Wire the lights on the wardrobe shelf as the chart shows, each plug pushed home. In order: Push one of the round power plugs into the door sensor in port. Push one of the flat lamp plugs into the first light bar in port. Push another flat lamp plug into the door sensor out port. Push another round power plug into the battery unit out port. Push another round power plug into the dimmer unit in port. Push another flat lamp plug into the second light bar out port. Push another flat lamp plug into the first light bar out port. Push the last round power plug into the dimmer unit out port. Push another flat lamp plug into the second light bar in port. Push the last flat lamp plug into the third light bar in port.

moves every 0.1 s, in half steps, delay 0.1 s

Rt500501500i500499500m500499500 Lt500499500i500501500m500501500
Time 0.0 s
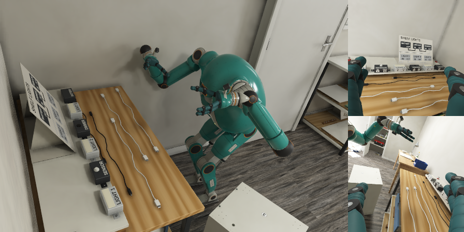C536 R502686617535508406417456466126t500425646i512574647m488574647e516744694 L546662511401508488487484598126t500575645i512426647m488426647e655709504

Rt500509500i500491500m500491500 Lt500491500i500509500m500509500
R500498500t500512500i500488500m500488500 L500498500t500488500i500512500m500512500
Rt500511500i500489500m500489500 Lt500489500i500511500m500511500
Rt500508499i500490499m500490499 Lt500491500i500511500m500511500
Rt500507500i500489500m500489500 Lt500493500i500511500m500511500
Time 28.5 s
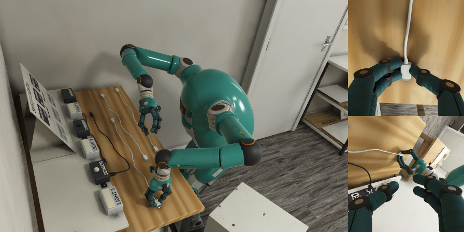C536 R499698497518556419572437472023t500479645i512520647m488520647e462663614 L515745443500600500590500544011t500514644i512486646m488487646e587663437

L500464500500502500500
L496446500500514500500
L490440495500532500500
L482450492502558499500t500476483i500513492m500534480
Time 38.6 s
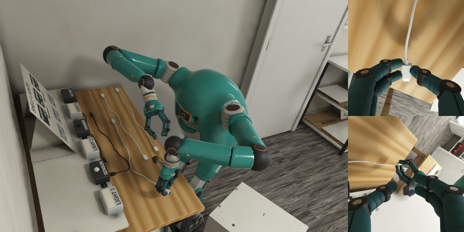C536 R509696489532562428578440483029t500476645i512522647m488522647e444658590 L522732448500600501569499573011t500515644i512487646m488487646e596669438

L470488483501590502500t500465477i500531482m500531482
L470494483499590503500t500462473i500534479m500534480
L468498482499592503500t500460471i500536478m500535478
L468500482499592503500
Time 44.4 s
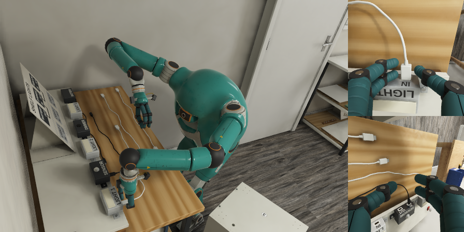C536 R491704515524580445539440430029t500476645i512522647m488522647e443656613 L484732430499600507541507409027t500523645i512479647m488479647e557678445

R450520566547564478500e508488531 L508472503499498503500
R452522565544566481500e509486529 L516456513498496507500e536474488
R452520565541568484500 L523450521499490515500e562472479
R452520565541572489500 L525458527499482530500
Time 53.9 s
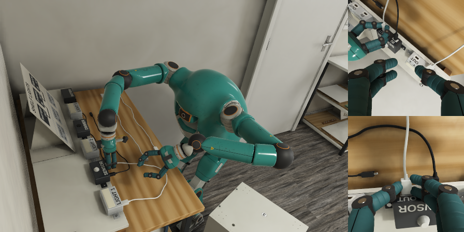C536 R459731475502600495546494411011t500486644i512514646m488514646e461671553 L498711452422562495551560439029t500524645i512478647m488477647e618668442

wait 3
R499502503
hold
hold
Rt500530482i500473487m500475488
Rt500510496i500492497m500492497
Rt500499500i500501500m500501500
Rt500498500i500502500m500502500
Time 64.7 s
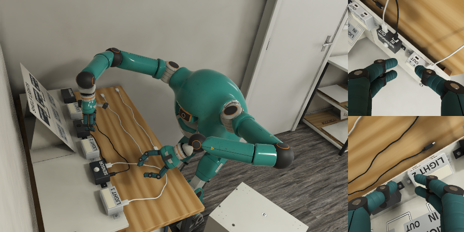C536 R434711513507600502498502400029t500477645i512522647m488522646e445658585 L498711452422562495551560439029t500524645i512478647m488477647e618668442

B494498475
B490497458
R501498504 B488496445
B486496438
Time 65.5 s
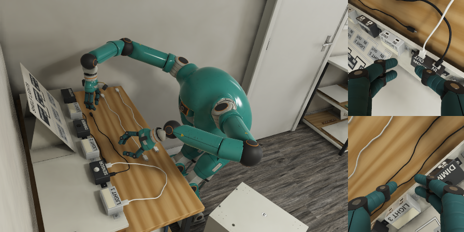C536 R427711559507600500472502404029t500477645i512522647m488522646e457658625 L474711483423562515534560428029t500524645i512478647m488477647e587668442

B495499479
hold
hold
hold
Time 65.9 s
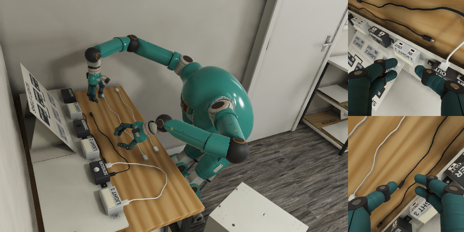C536 R428711572507600499465502406029t500477645i512522647m488522646e463658636 L469711493424562521528560425029t500524645i512478647m488477647e578668443

hold
hold
hold
hold
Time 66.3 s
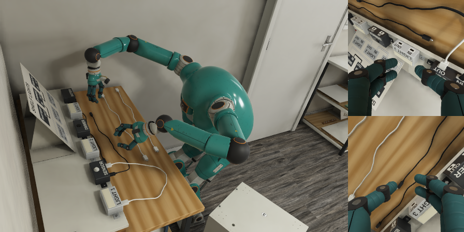C536 R428711571507600500465502406029t500477645i512522647m488522646e462658635 L469711493424562521528560425029t500524645i512478647m488477647e578668443

R494504519500502500500t500502501i500498500m500498501
R490506540500504500500t500507498i500493498m500495499
R485510561502510499500t500502500i500498499m500498500
R481512575504516499500t500510497i500491498m500492498
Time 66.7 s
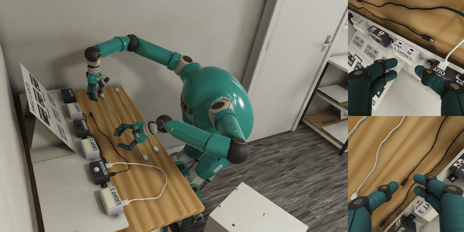C536 R426712577507600500463502407022t500480645i512519646m488520646e462659639 L469711493424562521528560425029t500524645i512478647m488477647e578668443

R477516586505526496500t500498501i500502501m500500501
R475516593507536495500e508502550
R475516597509540496500m500503501e512498549
R475514597509540496500e511504545
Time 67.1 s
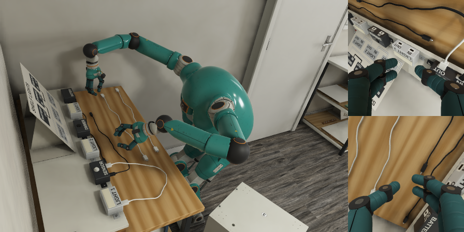C536 R421715597510599502444507418021t500480645i512519646m488519647e464660651 L469711493424562521528560425029t500524645i512478647m488477647e578668443

R475516597509540496500e512506543
R474518595509540496500
R474518595510538498500
R475518593510534498500
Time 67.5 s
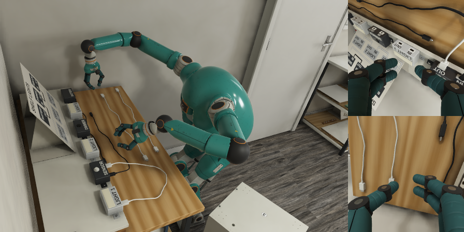C536 R416719618514599505422514439023t500479645i512520647m488520647e466661660 L469711493424562521528560425029t500524645i512478647m488477647e578669443

R479518581508526499500
R482520567506516500500
R487520545502508499500
R493522526
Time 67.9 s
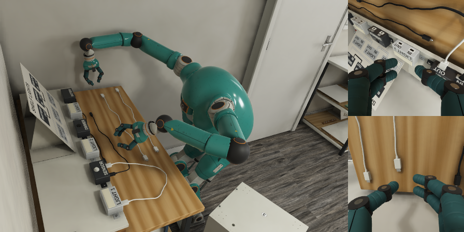C536 R412723635516598508413517455024t500479645i512520647m488520647e468664666 L469711493424562521528560425029t500524645i512478647m488477647e578669443

R497514510e501498502
hold
hold
R500500500
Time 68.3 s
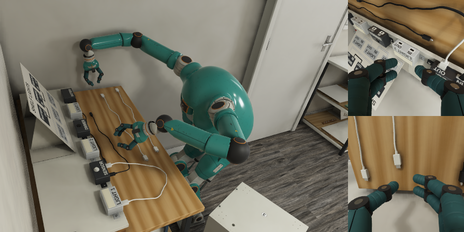C536 R411725637516598508412518455024t500479645i512520647m488520647e468664667 L469711493424562521528560425029t500524645i512478647m488477647e578668443

Rt500487500i500511500m500511500
Rt500468501i500528501m500528501
Rt500469502i500535501m500535501
Rt500474501i500535499m500535499
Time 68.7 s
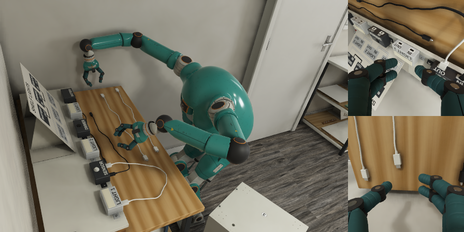C536 R411725637516598508412517455058t500460647i512535648m488535648e468664667 L469711493424562521528560425029t500524645i512478647m488477647e578668443

Rt500475497i500534494m500535494
Rt500474494i500533490m500533490
Rt500476493i500527490m500527490
Rt500482493i500520491m500520491
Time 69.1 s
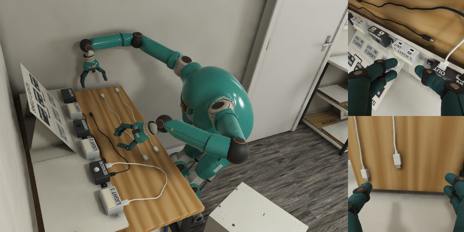C536 R411725637516598508412517455126t500429644i512577642m488577642e468664667 L469711493424562521528560425029t500524645i512478647m488477647e578668443

Rt500486494i500514493m500515493
Rt500489495i500511494m500512494
Rt500489494i500509495m500510494
Rt500492495i500508495m500509494
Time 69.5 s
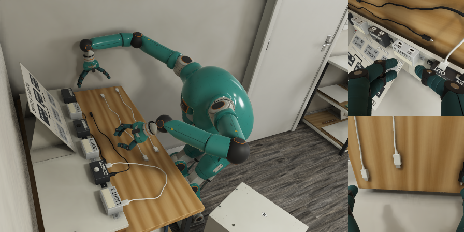C536 R411725637516598508412517455126t500411637i512595634m488597633e468664667 L469711493424562521528560425029t500524645i512478647m488477647e578668443

Ri500507495
R499504498
R499524496501500502500
R493546494500500504500
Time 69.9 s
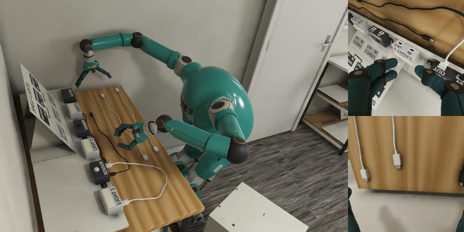C536 R411726637515599508412517455126t500405633i512603629m488604628e468664667 L469711493424562521528560425029t500524645i512478647m488477647e578668443

R484556491498500505500
R475556486497502508500
R473552485497502508500
R476546488496500506500
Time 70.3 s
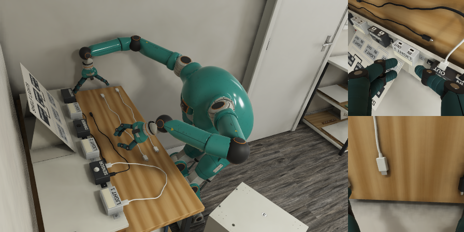C536 R407738634511599506411512455126t500405633i512603628m488604628e467669666 L469711493424562521528560425029t500524645i512478647m488477647e578668443

R479534491
R485524493499500503500
R490516495
R492512497
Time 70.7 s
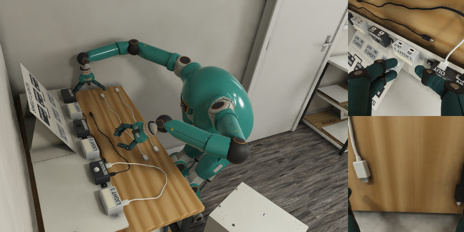C536 R403745632509600504411510455126t500405633i512603628m488604628e464674662 L469711493424562521528560425029t500524645i512478647m488477647e578668443

R495508498m500500499
Ri500501500m500500499
R500502500503500497500i500502499m500501498
R504500500503500492500m500504496
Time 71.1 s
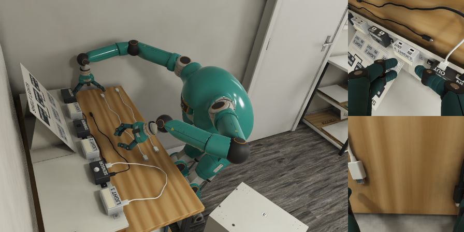C536 R402746632508600504411509455126t500405633i512603629m488601631e464675661 L469711493424562521528560425029t500524645i512478647m488477647e578668443

R510496503506500487500i500502498
R513490506509498484500i500501499
R516484509511498479500i500499501
R519478510514500474500
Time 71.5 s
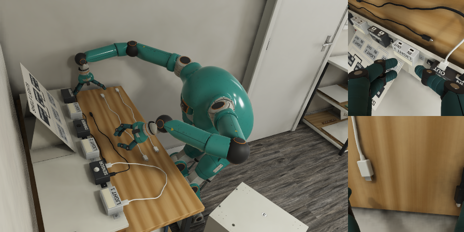C536 R404744633516598509413518455126t500405633i512604628m488603629e463675658 L469711493424562521528560425029t500524645i512478647m488477647e578668443

R521474511516500468500
R524474512516500468500
R528482513511500479500i500499500
R532492516507500489500e506484521
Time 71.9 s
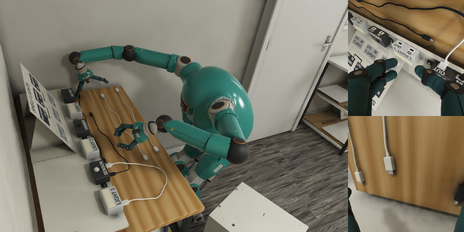C536 R409738636536591519419541459126t500405633i512604628m488603629e460677646 L469711493424562521528560425029t500524645i512478647m488477647e578668443

R530496517504500494500
R524496512502500495500i500503497
R514488508
R508478503500500500500
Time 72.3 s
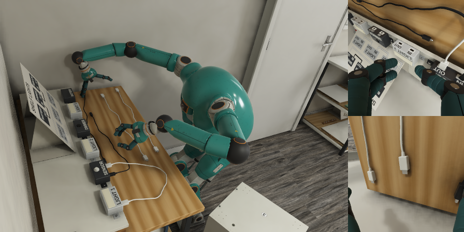C536 R415736639540590521420545459126t500405633i512601630m488602629e461674652 L469711493424562521528560425029t500524645i512478647m488477647e578669443

R505470502493500515500i500503497
R505470502485500529500i500503496
R503480503487500522500i500502498m500502498
Ri500502498
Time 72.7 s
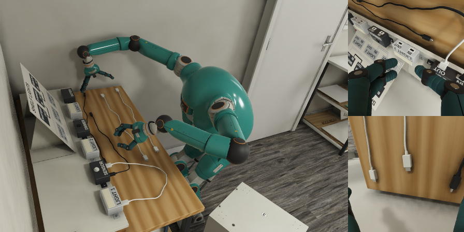C536 R416731639527595515415531457126t500405633i512602630m488602630e466668663 L469711493424562521528560425029t500524645i512478647m488477647e578668443

hold
R499500498m500502498
Rt500502502i500496503m500496503
Rt500509507i500488509m500488509
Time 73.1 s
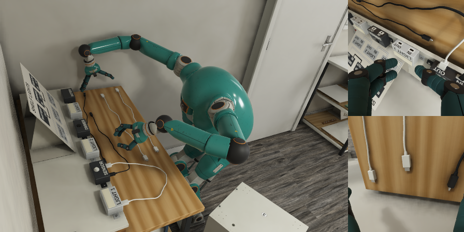C536 R416731639526596514415530456126t500405633i512601630m488602630e467667665 L469711493424562521528560425029t500524645i512478647m488477647e578669443

Rt500521513i500483512m500482513
Rt500515509i500490507m500490507
Rt500523511i500483509m500484509
Rt500534511i500470511m500468512
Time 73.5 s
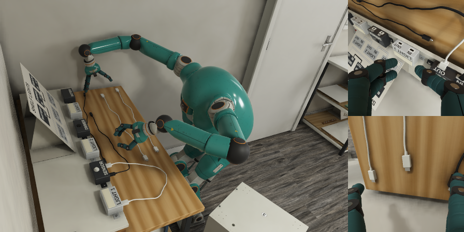C536 R416731639526596514415530456126t500421644i512582644m488584643e467667665 L469711493424562521528560425029t500524645i512478647m488477647e578668443

Ri500472510
Rt500522505m500476507
Rt500513501i500497501m500482502
Rt500509500m500486501
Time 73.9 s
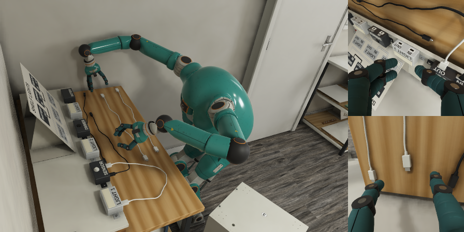C536 R416731639526596514415530456081t500453654i512549656m488553655e467667665 L469711493424562521528560425029t500524645i512478647m488477647e578668443

Rt500510499i500504499m500488500
Rt500513496i500500499m500489498
Rt500515495i500498500m500490498
R497500499t500514493i500511495m500518496
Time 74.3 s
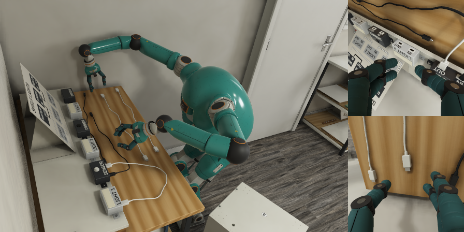C536 R416731639526596514415530456060t500467652i512551655m488537654e467667665 L469711493424562521528560425029t500524645i512478647m488477647e578669443

R481498494499498503500i500511491m500527492
R462494491495496508500m500516493
R446490486489492517500m500508494
R434488484484488525500i500496498m500495498
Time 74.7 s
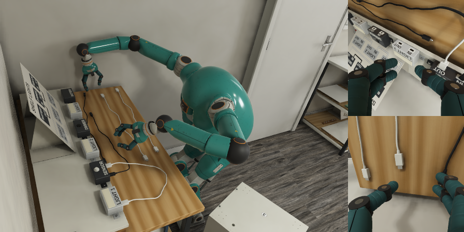C536 R410730637522597511415525454061t500478646i512559648m488554648e466668662 L469711493424562521528560425029t500524645i512478647m488477647e578669443

R433494482483486528500i500490499m500490499e499496492
R441502484485486527500i500489500m500488500
R462514489490490519500i500489500m500488500
R482524496495496510500i500488500m500488500
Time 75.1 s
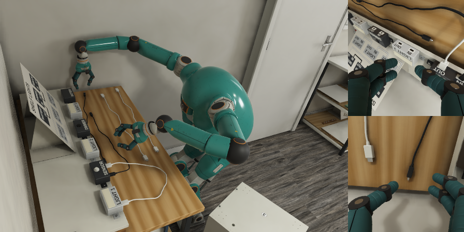C536 R396729634502600501418502443052t500479646i512551647m488545647e465668660 L469711493424562521528560425029t500524645i512478647m488477647e578669443

R494520500i500488500m500488500
Ri500488500m500488500
Ri500488500m500488500
Ri500488500m500488500
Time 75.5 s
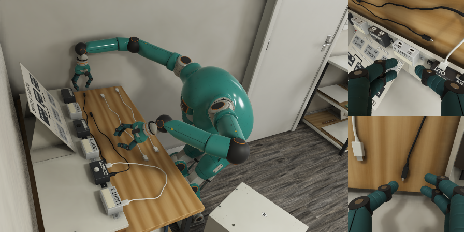C536 R395732633500600500418500443039t500478646i512537647m488531647e465670661 L469711493424562521528560425029t500524645i512478647m488477647e578669443

Ri500488500m500495500
Ri500488500m500495500
Rt500505498i500497499m500497499
Rt500515494i500492497m500488497
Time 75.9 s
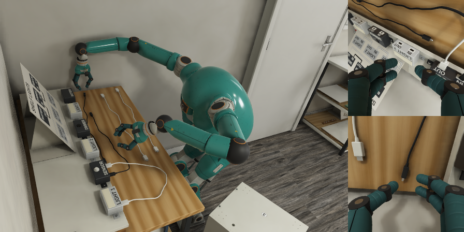C536 R395732633500600500418500443028t500479646i512524647m488523647e465670661 L469711493424562521528560425029t500524645i512478647m488477647e578669443

Rt500504499i500497499m500497499
Rt500508497i500490498m500493498
Rt500491503i500500502m500504502
hold
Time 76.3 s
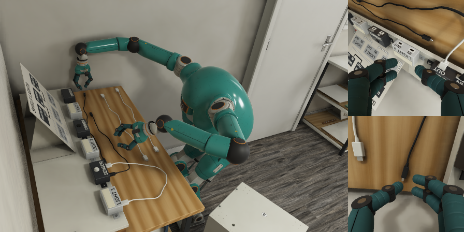C536 R395732633500600500418500443012t500488643i512517645m488516645e465670661 L469711493424562521528560425029t500524645i512478647m488477647e578669443

Rt500490503i500505502m500506502
hold
Ri500502500
hold
hold
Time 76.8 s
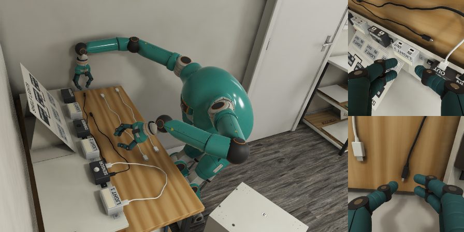C536 R395732633500600500418500443026t500478646i512521647m488521647e465670661 L469711493424562521528560425029t500524645i512478647m488477647e578669443

R503518497499524498500t500501500i500499500m500499500
R507536491499548498500
R507546491501544497500
R506544493500530500500i500499500m500499500
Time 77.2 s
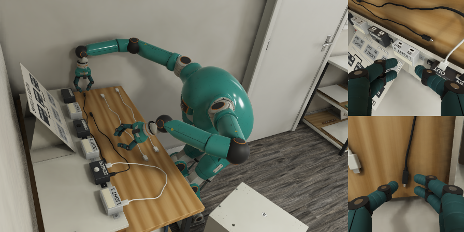C536 R396738632500600500408500462025t500478646i512521647m488521647e464671661 L469711493424562521528560425029t500524645i512478647m488477647e578669443

R505536496500516500500
R502524499
R500512500
hold
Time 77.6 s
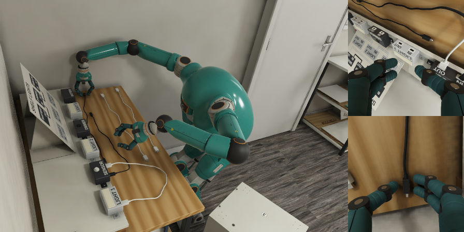C536 R396744632500600500404500472024t500479646i512520647m488520647e464674661 L469711493424562521528560425029t500524645i512478647m488477647e578669443

hold
R500502500t500504500i500495500m500496500
R500500500500498500500t500505500m500495500
Rt500505500i500495500
Rt500505500i500494500m500495500
R500502500t500505500i500495500m500495500
